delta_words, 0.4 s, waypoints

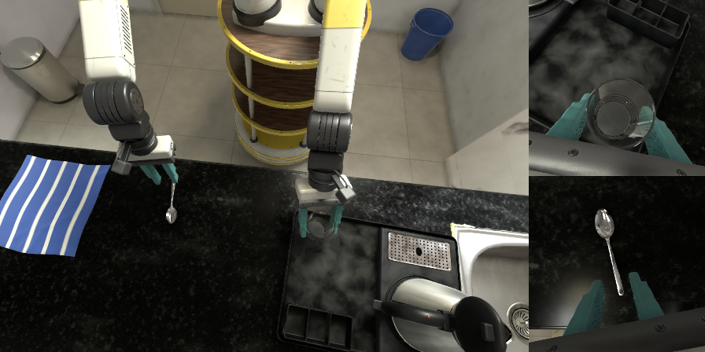R -258 632 237, 2 98 -18, -100 0 -9, 34. L 134 622 101, 5 84 -55, -100 0 -9, 63. Camera 694, 0 93 36, 100 -1 0

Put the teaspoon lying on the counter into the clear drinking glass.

R right 1 down 11 near 1 L down 5 near 1 close 10
